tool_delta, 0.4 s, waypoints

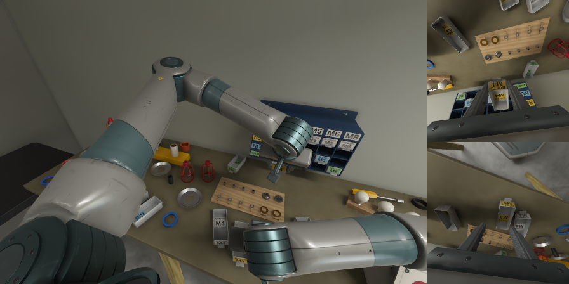R 112 528 262, 9 86 50, -98 0 18, 68. L 233 411 451, 25 81 52, -90 0 43, 51. Base. Head 38 34. Camera 630, 0 56 83, 100 0 0

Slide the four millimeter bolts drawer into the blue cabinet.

R539524515500501499500 L471460528501499498489 B500500500
